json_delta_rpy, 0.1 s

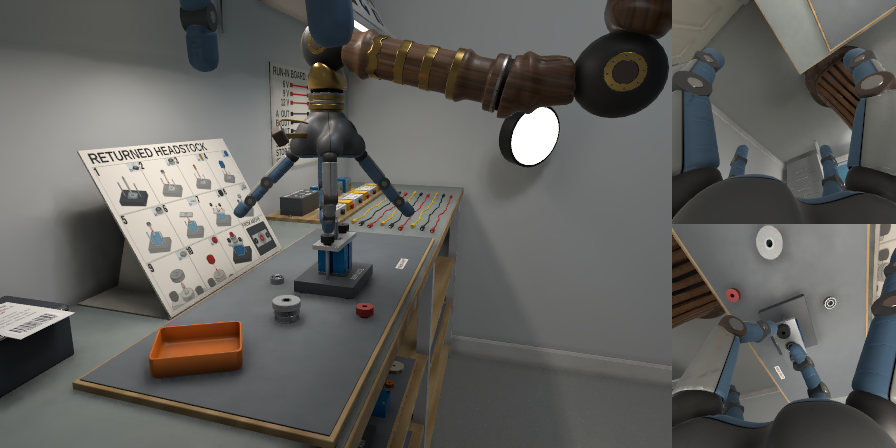R 541 -343 146, 0 1 -100, 24 -97 -1, 34, tips 0 -27 179, 146 0 157, 0 26 179, -142 0 161. L 559 205 368, 0 0 -100, 0 -100 0, 195, tips 0 110 179, 110 0 179, 0 -110 179, -110 0 179. Base. Camera 412 435 322, 14 -96 -23, -99 -15 0

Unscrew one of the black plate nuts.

{"right": {"position": {"x": -0.4, "y": 0.3, "z": -6.1}}}
